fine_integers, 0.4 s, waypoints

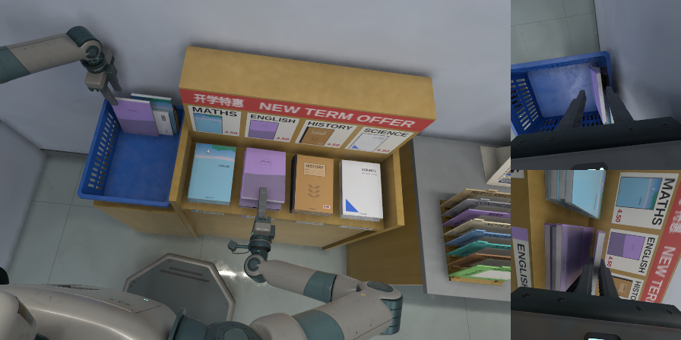R 503 -259 214, 96 12 -24, 24 2 97, 12. L 719 320 252, 1 -1 -100, 99 13 1, 46. Base. Camera 194 -207 1248, 35 -1 -94, 21 -97 9
50289,-25917,21433,13204,14861,11696,1157,71852,31987,25239,20658,23494,45,4577,0,0,0

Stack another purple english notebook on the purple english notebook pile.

50278,-25929,21497,13150,14804,11742,31,72003,32075,24887,20668,23472,237,4577,37,14,-2
